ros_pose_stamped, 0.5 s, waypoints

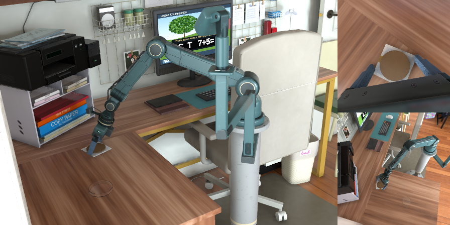R 640 56 22, 45 4 -89, 9 -100 0, 110. Camera -127 1461 851, 26 -88 -41, -96 -27 -5
pose: {position: {x: 0.6396, y: 0.0560, z: 0.0218}, orientation: {x: -0.971, y: -0.043, z: -0.233, w: 0.012}}
gripper: {position: 0.1098}

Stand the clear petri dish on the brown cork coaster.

pose: {position: {x: 0.6256, y: 0.0809, z: 0.0762}, orientation: {x: -0.970, y: -0.072, z: -0.231, w: 0.016}}
